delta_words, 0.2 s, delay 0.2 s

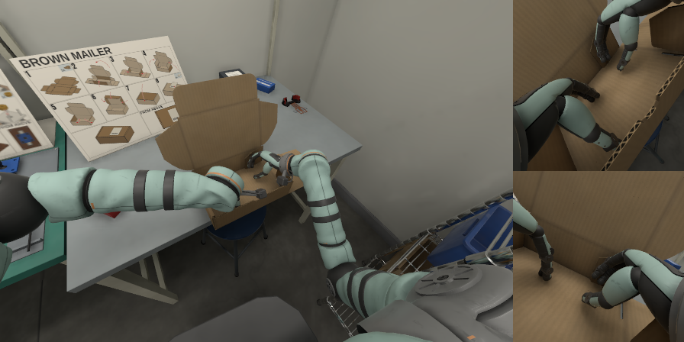R 26 468 385, -53 85 0, -46 -29 84, 26, tips 13 19 105, 18 58 105, 3 58 105. L -25 477 293, 18 98 -1, 24 -5 -97, 79, tips 13 6 104, 18 -84 105, 3 -86 105. Base. Head -22 40. Camera 1296, 6 77 63, 100 -7 0

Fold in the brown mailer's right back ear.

R right 2 up 3 near 1 tipaway 0 open 4t500498499i500503500m500504500 L down 5 tipnear 1 open 1t500499500i500501500m499499501 B500500500
